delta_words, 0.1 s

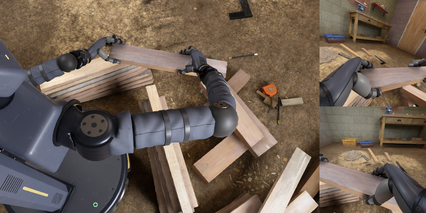R 104 1160 641, -56 79 23, 16 -16 97, 69, tips 14 4 125, 21 90 128, 3 88 126, -12 88 122, -26 96 106. L -153 1157 684, 82 57 -2, -15 18 -97, 68, tips 15 -7 125, 21 -90 128, 4 -90 126, -12 -89 122, -28 -91 109. Camera 1575, 1 93 36, 100 -1 0

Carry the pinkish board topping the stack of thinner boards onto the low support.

R right 46 up 16 near 16 cw 5 close 15t502532496i500494501m501487498r499499500l500496502 L right 49 up 15 away 3 cw 4 close 15t503467495i497506501m501517498r501506500l501503501
